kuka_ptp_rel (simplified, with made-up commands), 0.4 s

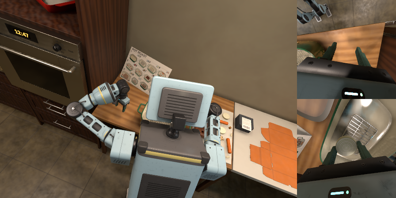R joints 120 12 -80 93 93 -100 -39, 471 0 1002, 0 -1 -100, -86 -51 0, 62. L joints 124 69 -78 125 105 -108 24, 380 329 1030, -6 4 -100, 56 83 0, 60. Torso joints 402. Base. Camera -362 202 2081, 63 -5 -77, 11 -98 15

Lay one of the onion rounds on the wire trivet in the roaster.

R: PTP_REL {A1 -1.82, A2 -3.14, A3 -1.89, A4 -0.37, A5 -1.89, A6 2.47, A7 1.89}
R: GRIP(60.2)
L: PTP_REL {A1 -0.06, A2 0.12, A3 -0.01, A4 0.05, A5 -0.04, A6 0.05, A7 -0.08}
